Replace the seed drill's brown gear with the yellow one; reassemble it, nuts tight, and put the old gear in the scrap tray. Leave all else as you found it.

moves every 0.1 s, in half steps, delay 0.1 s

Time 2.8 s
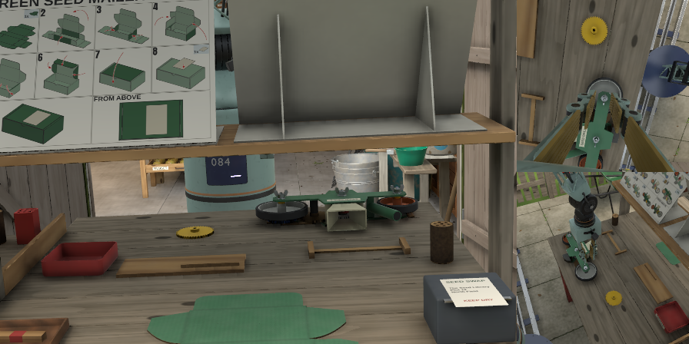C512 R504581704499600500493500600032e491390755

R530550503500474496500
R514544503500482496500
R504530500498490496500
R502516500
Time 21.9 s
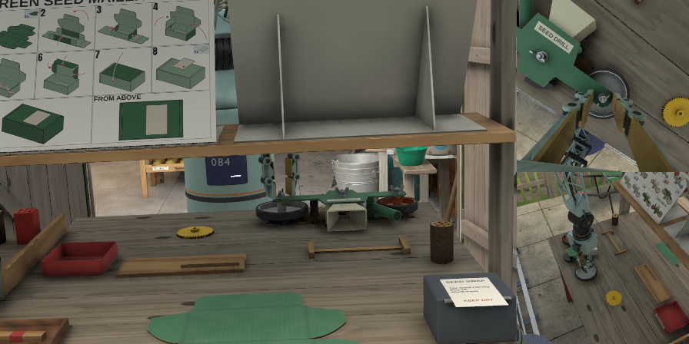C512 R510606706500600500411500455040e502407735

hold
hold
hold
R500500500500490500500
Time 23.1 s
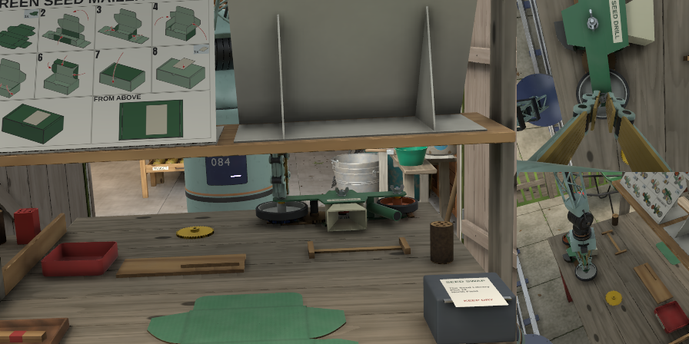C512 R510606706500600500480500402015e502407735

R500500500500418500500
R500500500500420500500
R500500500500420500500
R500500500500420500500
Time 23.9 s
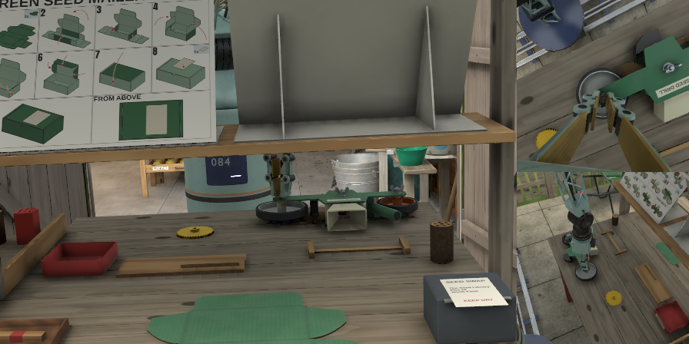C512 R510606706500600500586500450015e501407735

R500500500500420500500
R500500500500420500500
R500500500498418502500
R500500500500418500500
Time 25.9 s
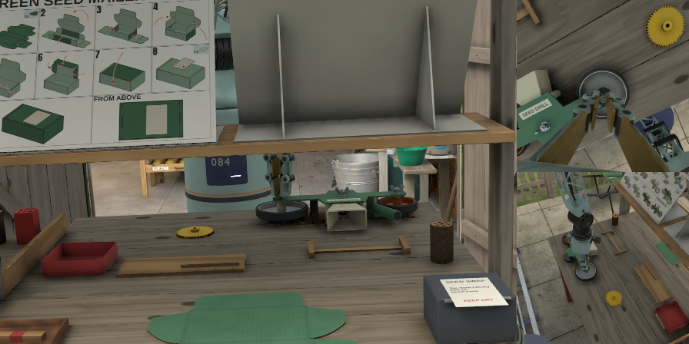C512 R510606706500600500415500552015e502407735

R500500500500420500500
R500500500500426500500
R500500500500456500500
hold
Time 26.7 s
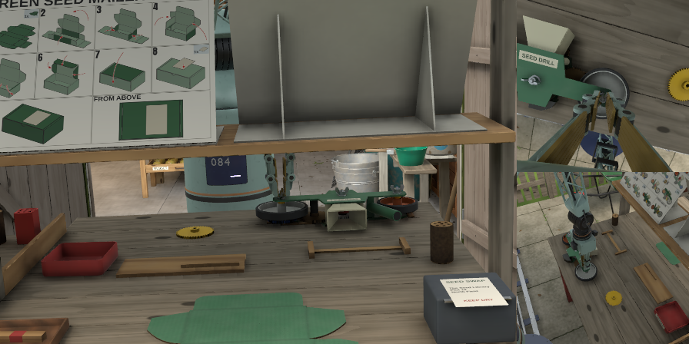C512 R510606706500600500401500489015e501407735

R500500500500526500500
R500500500500538500500
R500500500500556500500
R500500500500570500500
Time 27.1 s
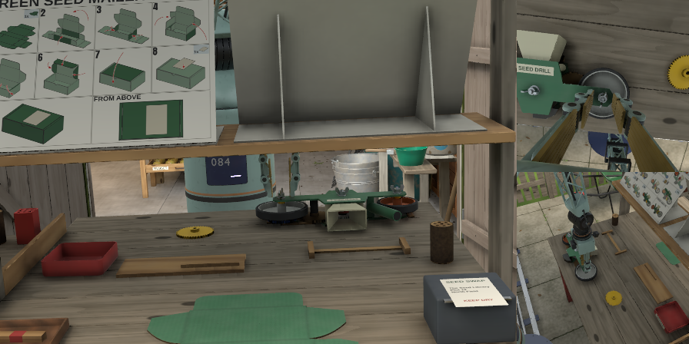C512 R510606706500600500400500509041e501407735

R500500500500576500500
R500500500500578500500
R500500500500578500500
R500500500500578500500
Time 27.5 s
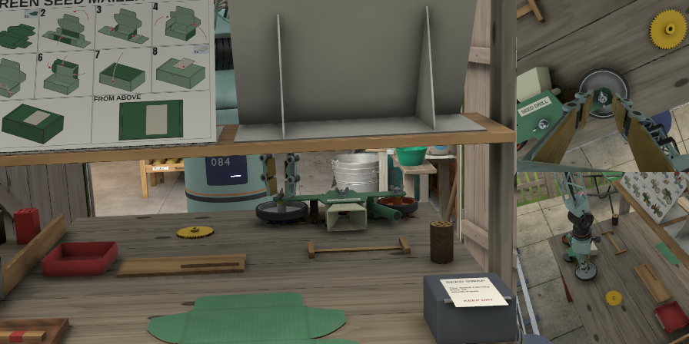C512 R510606706500600500421500561041e501407735

R500500500500578500500
R500500500500578500500
R500500500500576500500
R500500500500576500500
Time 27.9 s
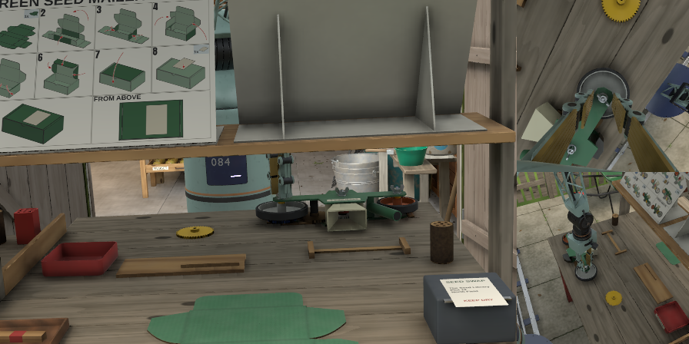C512 R510606706500600500470500595041e501407735

R500500500500578500500
R500500500500578500500
R500500500500578500500
R500500500500578500500
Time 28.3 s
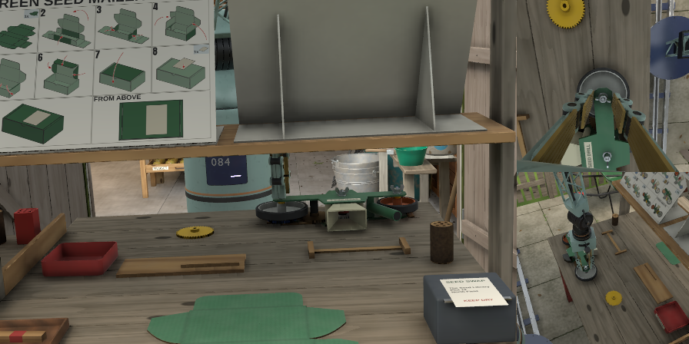C512 R510606706500600500529500596041e502407735

R500500500500578500500
R500500500500576500500
R500500500500576498500
R500500500500578498500
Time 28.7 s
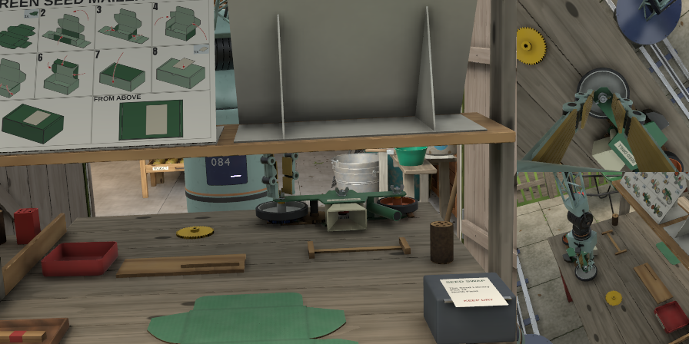C512 R510606706500600500578501562041e502407735

R500500500502578500500
R500500500502578500500
R500500500500578500500
R500500500500578500500
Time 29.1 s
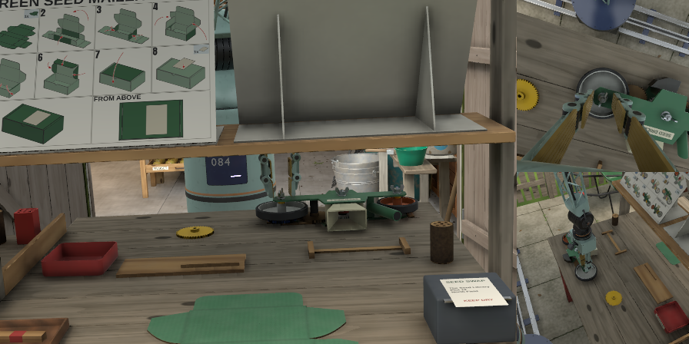C512 R510606706500600500600500499041e501407735

R500500500500578500500
R500500500500578500500
R500500500500576500500
R500500500500578500500
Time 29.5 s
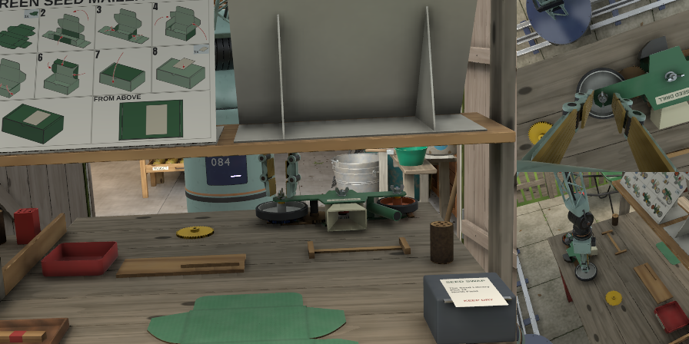C512 R510606706500600500581500442041e501407735

R500500500500578500500
R500500500500578500500
R500500500500576500500
R500500500500576500500
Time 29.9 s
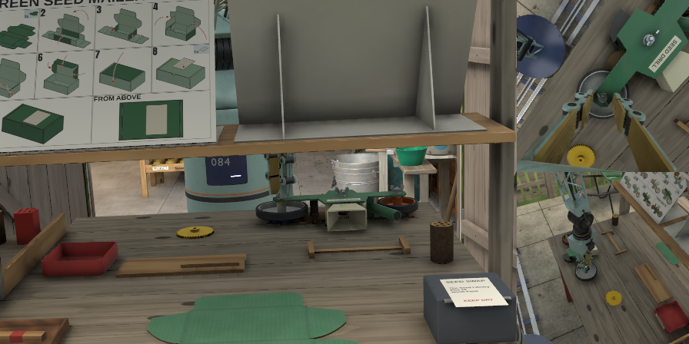C512 R510606706500600500541500409041e502407735

R500500500500578500500
R500500500500578500500
R500500500500578500500
R500500500500578500500
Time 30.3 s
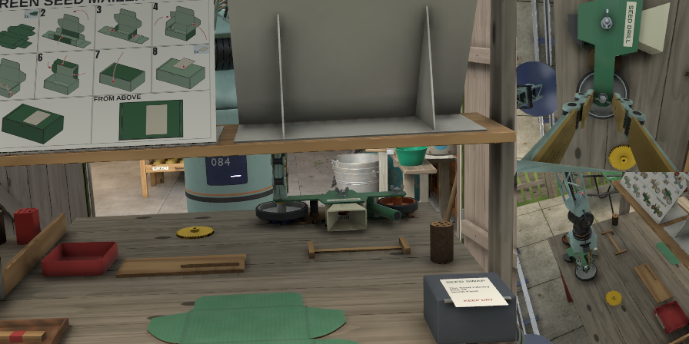C512 R510606706500600500482500402041e502407735

R500500500500578500500
R500500500500578500500
R500500500500578500500
R500500500500566500500
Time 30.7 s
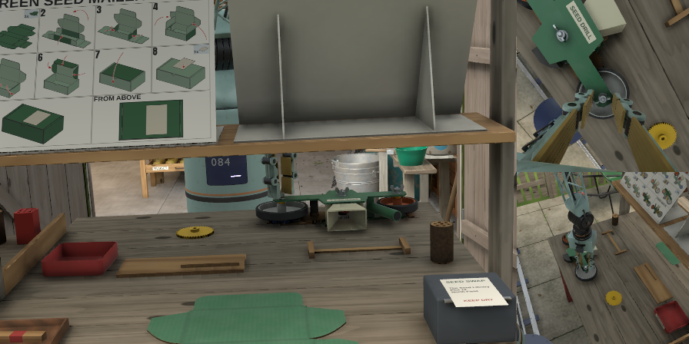C512 R510606706500600500429500429041e501407735

R500500500500538500500
hold
hold
R500500500500498500460
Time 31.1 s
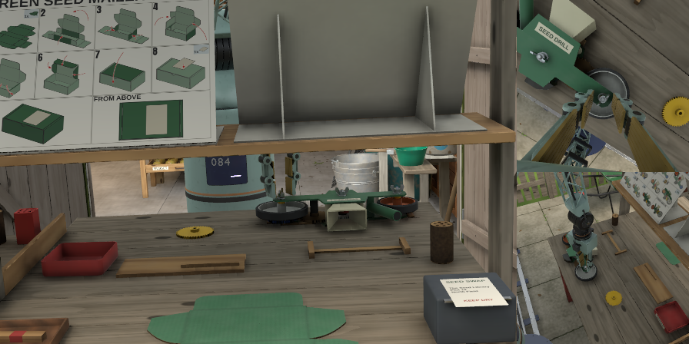C512 R510606706500600500410500456041e501407735

hold
hold
hold
hold
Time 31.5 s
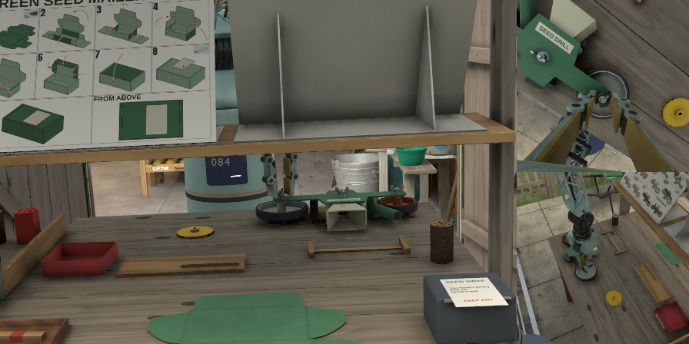C512 R510606706500600500411500455019e501407735

hold
hold
R500500500500476500500
R500500500500442500500
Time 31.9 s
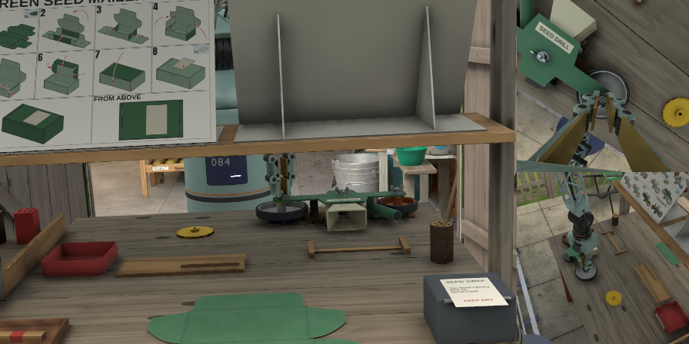C512 R510606706500600500411500455015e501407735

R500500500500422500500
R500500500500420500500
R500500500500420500500
R500500500498420500500
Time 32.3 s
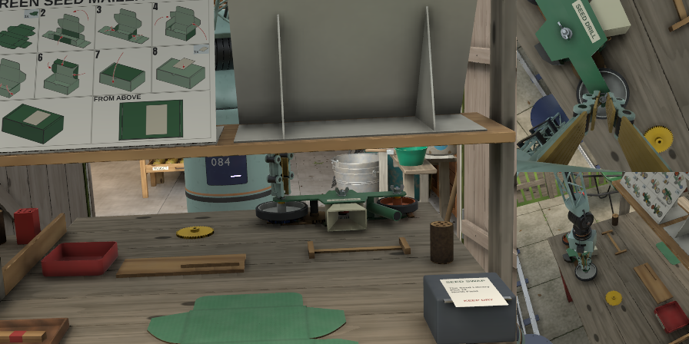C512 R510606706500600500446500416015e501407735

R500500500498420500500
R500500500500420500500
R500500500500420500500
R500500500500420500500
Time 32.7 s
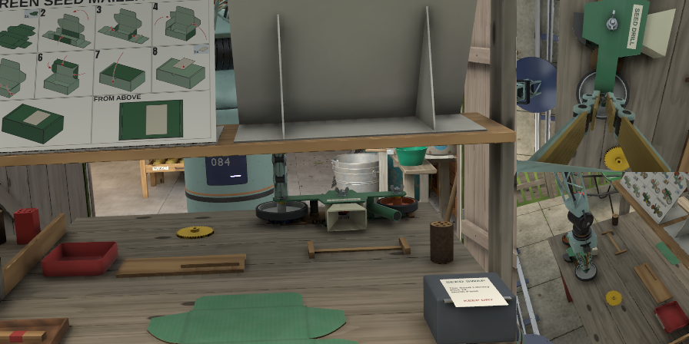C512 R510606706500600500512500401015e501407735

R500500500500420502500
R500500500500420502500
R500500500500420498500
R500500500500420498500
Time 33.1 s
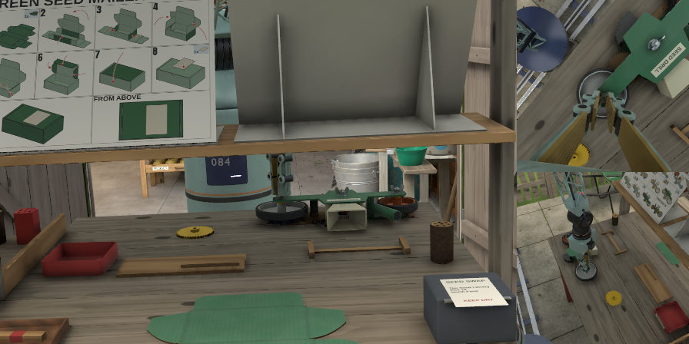C512 R510605706499600500562500421015e502407735

R500500500500418500500
R500500500498418502500
R500500500500420500500
R500500500500420500500
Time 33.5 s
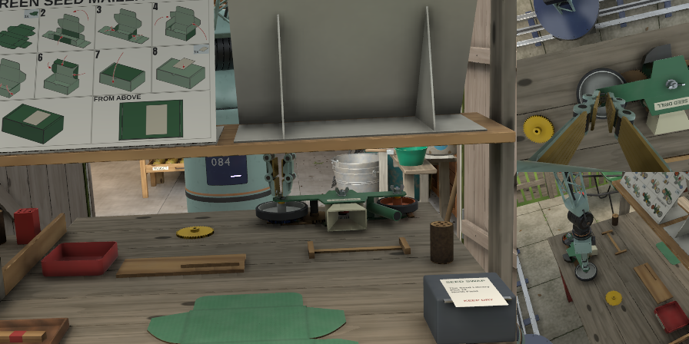C512 R510605706500600500596500473015e502407735

R500500500500420502500
R500500500500420500500
R500500500500420500500
R500500500500418500500
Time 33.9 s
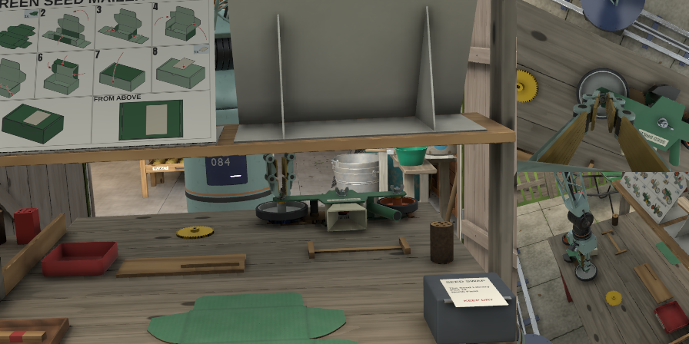C512 R510605706500600500595500532015e501407735

R500500500500418500500
R500500500500420500500
R500500500498420500500
R500500500500418500500
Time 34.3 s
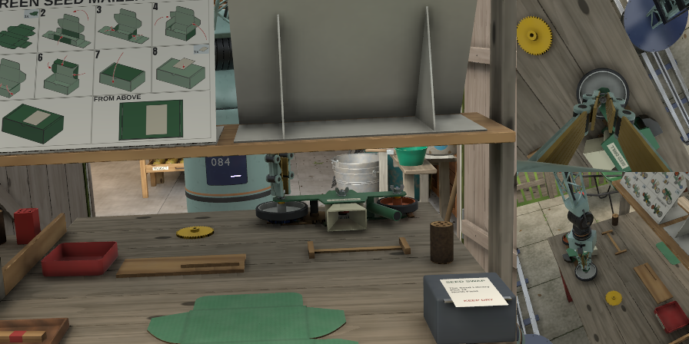C512 R510605706500600500558500582015e502407735

R500500500500420500500
R500500500500420502500
R500500500500418500500
R502500500500420500500
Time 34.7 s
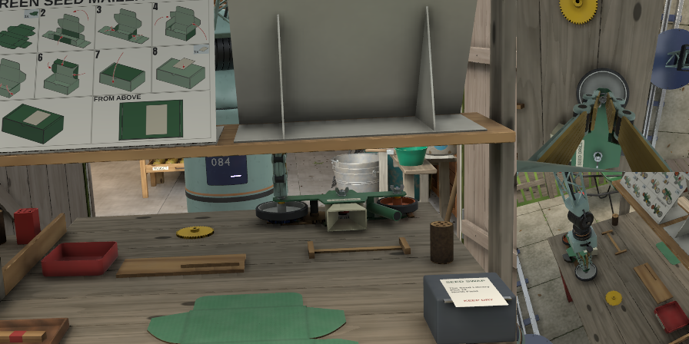C512 R510605706500600500499500600015e501407735

R500500500500418500500
R500500500500418498500
R500500500500420500500
R500500500498420502500
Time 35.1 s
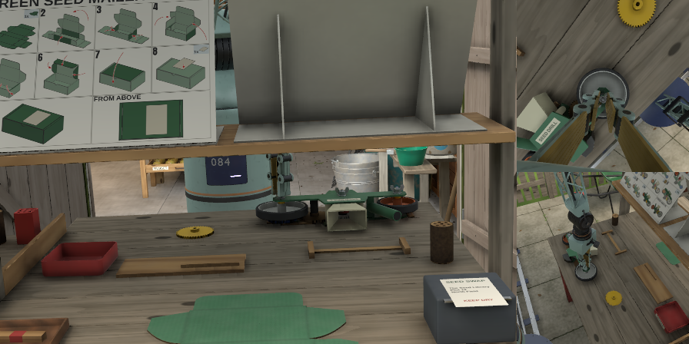C512 R510605706501600500441500581015e501407735

R500500500500418500500
R502500500502418500500
R500500500500420500500
R500500500498420500500
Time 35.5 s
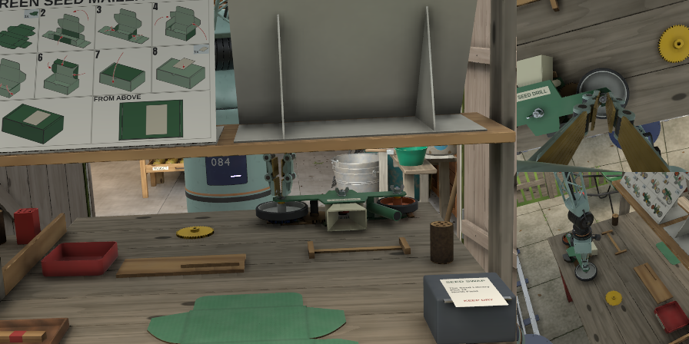C512 R510605706500600501405500532015e501407735

R500500500500444500500
R500500500502478500500
hold
hold
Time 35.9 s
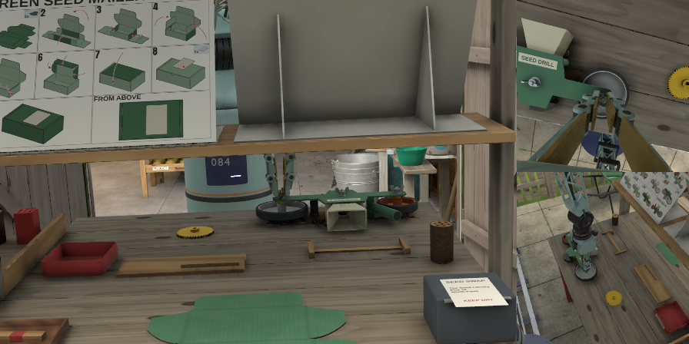C512 R510605706500600500400500491015e502407735

R500500500500506500526
R500500500500512500500
R500500500500526500500
R500500500500538500500
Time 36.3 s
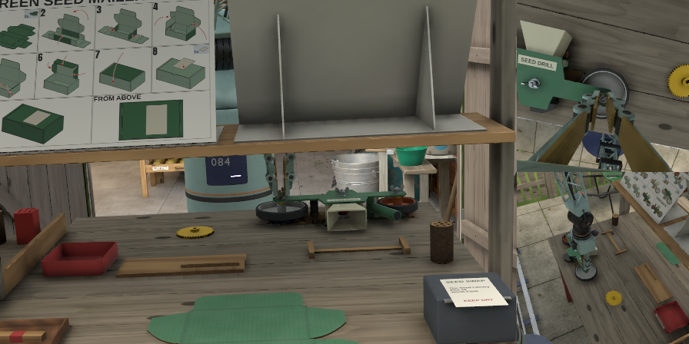C512 R510605706500600500400500496018e501407735

R500500500500556500500
R500500500500572500500
R500500500500578500500
R500500500500578500500
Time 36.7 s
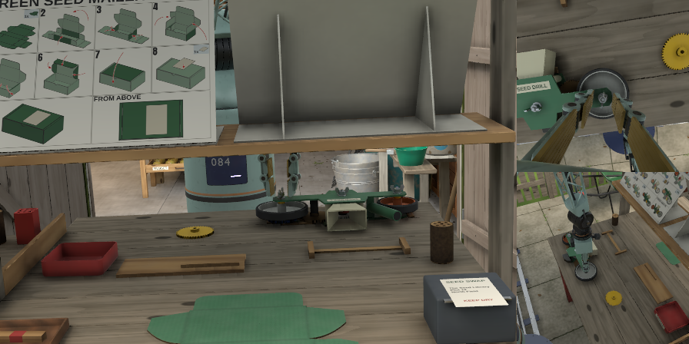C512 R510605706500600500410500544041e501407735

R500500500500576500500
R500500500500578500500
R500500500500578500500
R500500500500576500500
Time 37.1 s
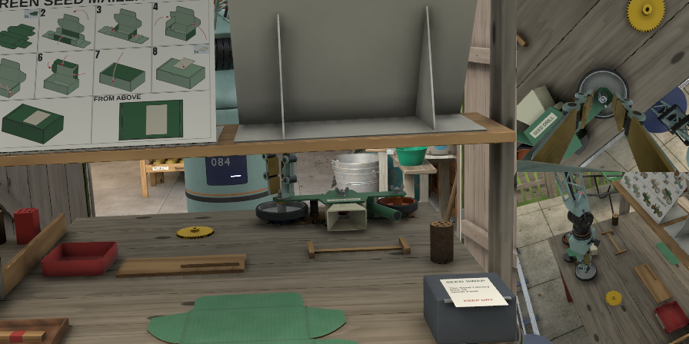C512 R510605706500600500444500583041e501407735

R500500500500578500500
R500500500500578500500
R500500500500578500500
R500500500500578500500
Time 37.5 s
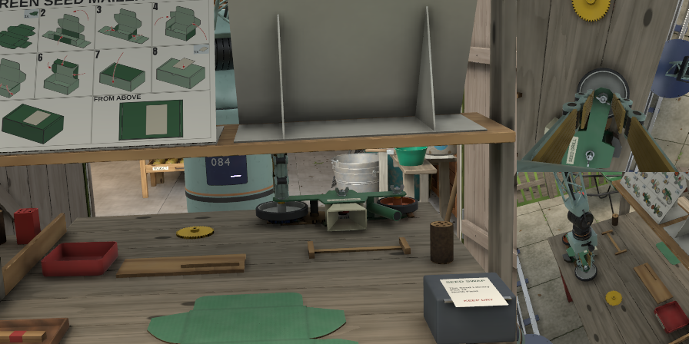C512 R510605706500600500509500600041e502407735

R500500500500578500500
R500500500500578500500
R500500500500578500500
R500500500500576500500
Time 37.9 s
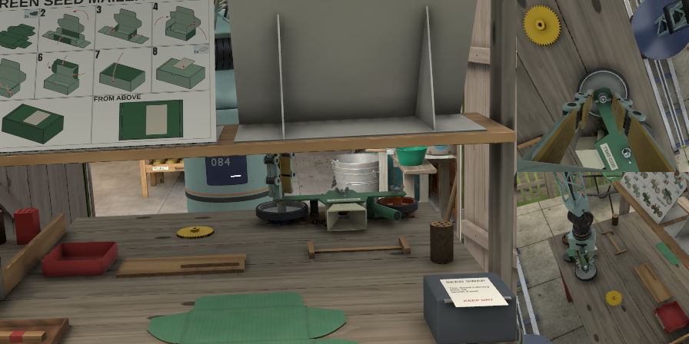C512 R510605706500600500564500577041e502407735

R500500500500576500500
R500500500500578500500
R500500500500578498500
R500500500500578498500
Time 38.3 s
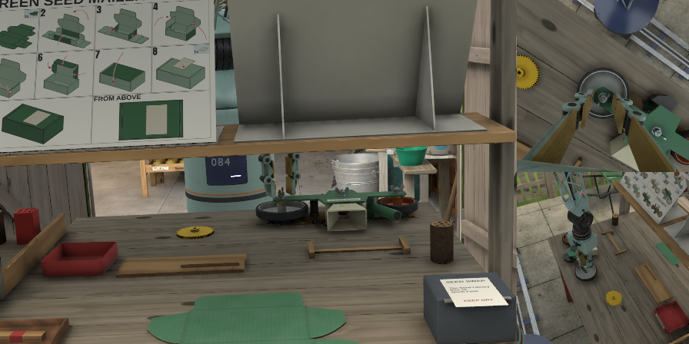C512 R510605706500600500594500534041e502407735

R500500500500578500500
R500500500500576500500
R500500500500578500500
R500500500500578500500
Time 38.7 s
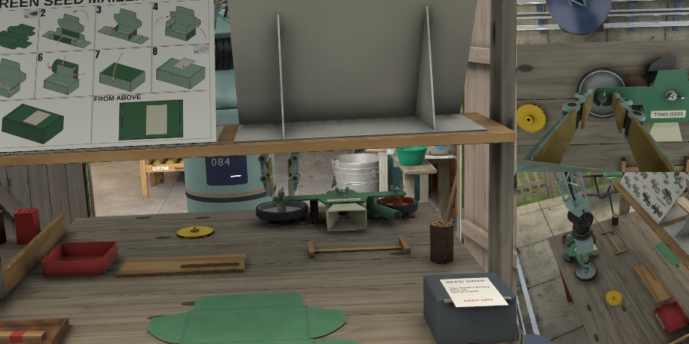C512 R510605706500600500597500475041e501407735

R502500500500578500500
R500500500500578500500
R498500500500578500500
R500500500500578500500
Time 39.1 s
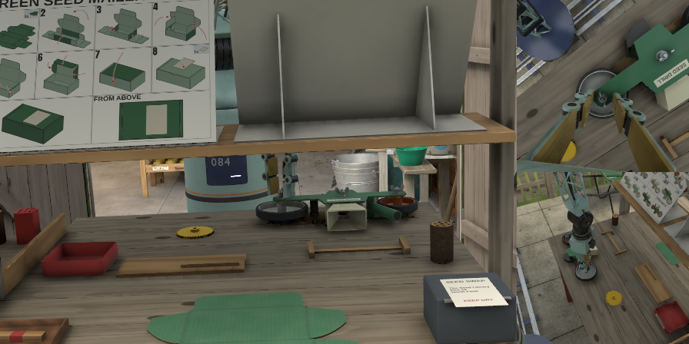C512 R510605706500600500565500424041e502407735

R500500500500576500500
R500500500500576500500
R500500500500578498500
R500500500500578498500
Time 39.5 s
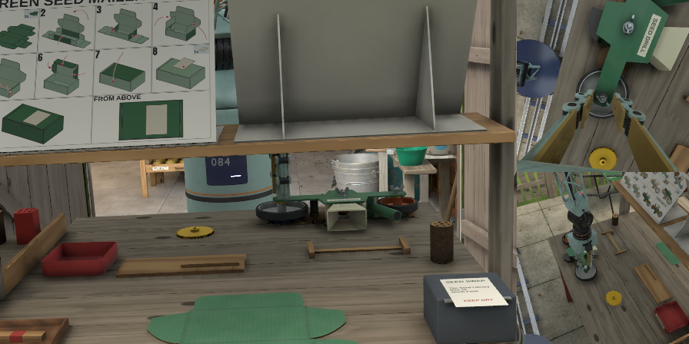C512 R510605706500600500503500400041e501407735

R500500500500578500500
R500500500500578500500
R500500500500576500500
R500500500500578500500
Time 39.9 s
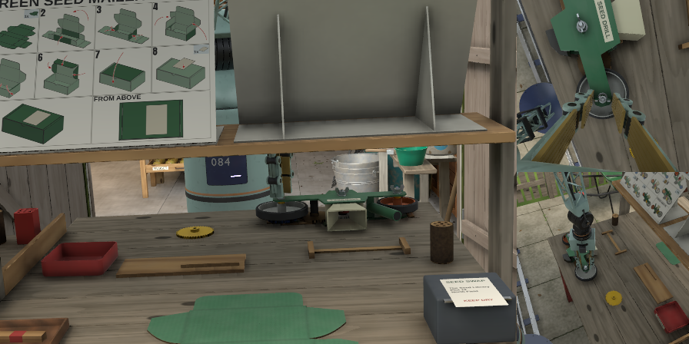C512 R510605706500600500446500416041e501407735

R502500500500578500500
R500500500500568500500
R500500500500538500500
hold
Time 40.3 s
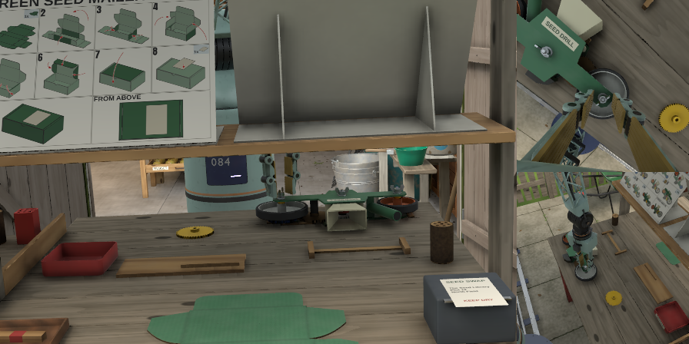C512 R510605706500600500410500455041e501407735

hold
hold
R498500500500500500460
hold
R500500500
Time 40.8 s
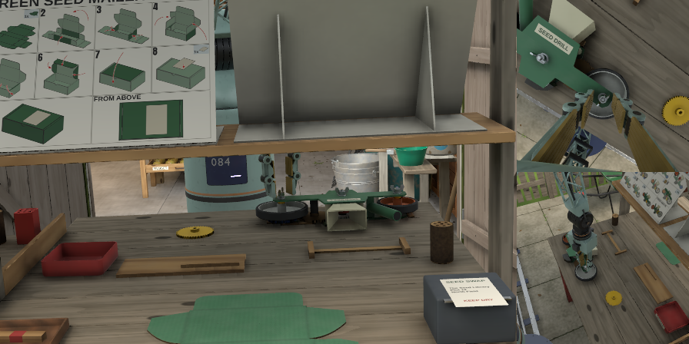C512 R510605706500600500410500457041e501407735

hold
hold
hold
hold
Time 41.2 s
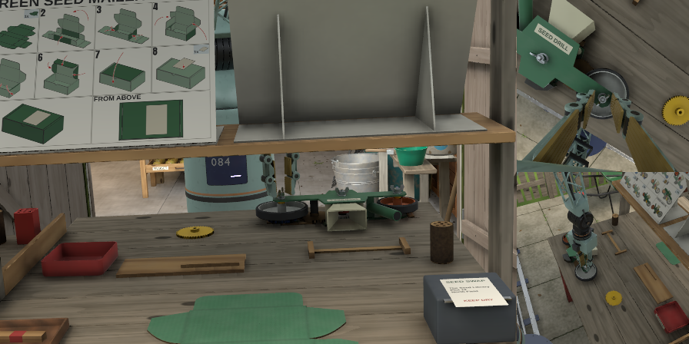C512 R510605706500600500410500457029e501407735

hold
hold
hold
R500500500500490500500
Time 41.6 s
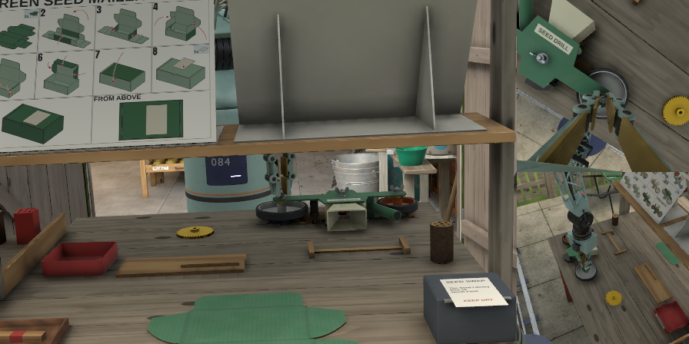C512 R510605706500600500410500457015e501407735

R500500500500458500500
R500500500500432500500
R500500500500422500500
R500500500500422500500
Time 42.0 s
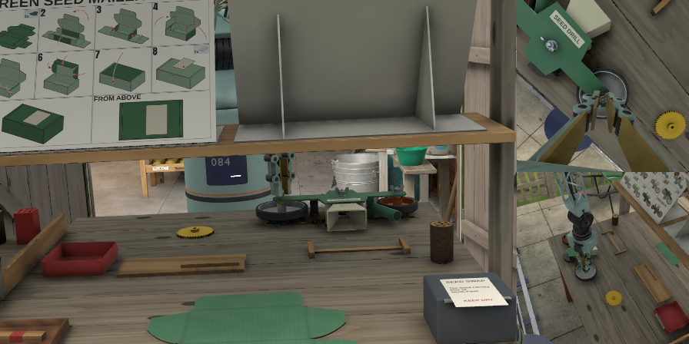C512 R510605706500600500426500433015e501407735

R500500500500422500500
R500500500500422500500
R498500500500422500500
R498500500500422500500
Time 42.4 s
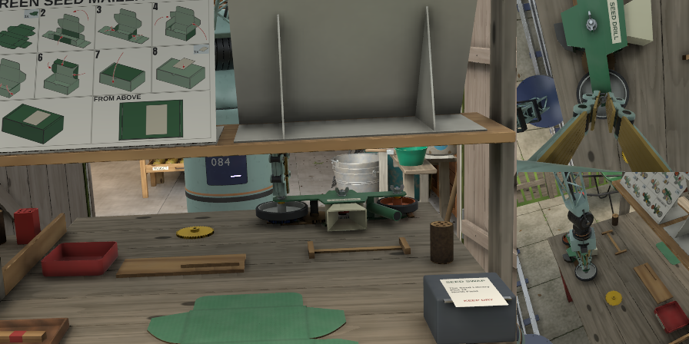C512 R510605706500600500478500403015e501407735

R500500500500422500500
R500500500500420502500
R500500500500420500500
R500500500500422500500
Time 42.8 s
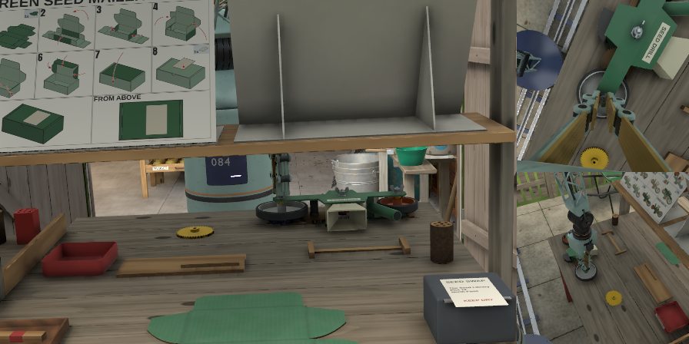C512 R510605706500600500545500411015e501407735

R498500500500424500500
R498500500498422500500
R498500500500422500500
R500500498500422502500
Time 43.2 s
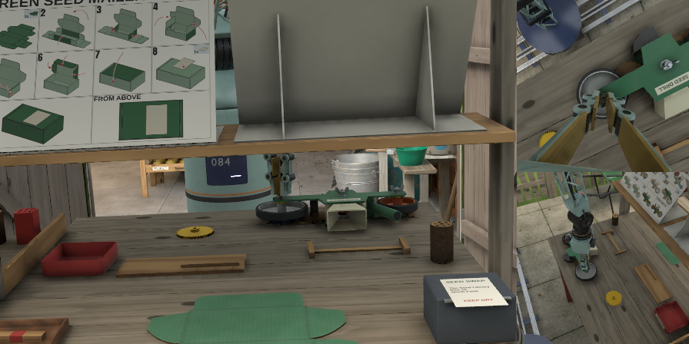C512 R510605706501600500584499446015e501406735

R500500498500422502500
R500500500498422498500
R500500498500422500500
R500500498500422502500
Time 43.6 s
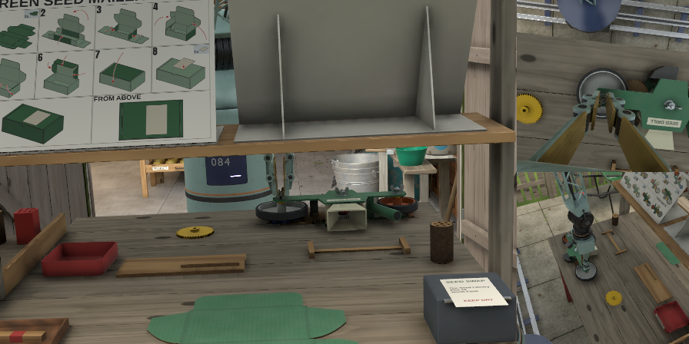C512 R510605706501600500600499503015e501406735

R500500498500422500500
R500500500498422498500
R500500500498422500500
R500500498500422500500
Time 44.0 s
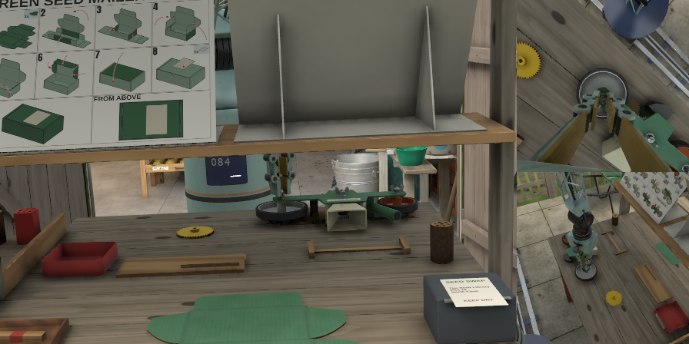C512 R510605706500600500575500566015e501406736

R502500498500424500500
R502500500500424500500
R502500500500422500500
R500500500500422498500
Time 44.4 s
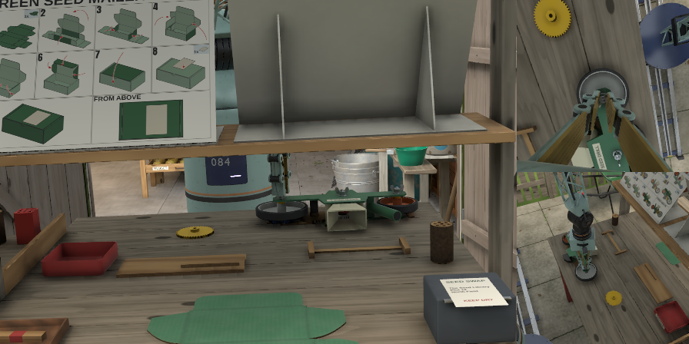C512 R510605706499600500531500595015e502406735

R502500500498422500500
R500500500500422502500
R502500500500422500500
R502500500500422498500
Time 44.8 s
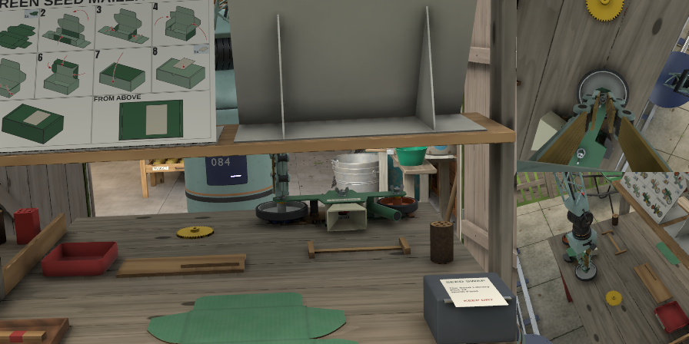C512 R510605706499600500464500593015e502406736

R500500500500420500500
R500498500500428500500
R500496500500454500500
R500494500500474500500
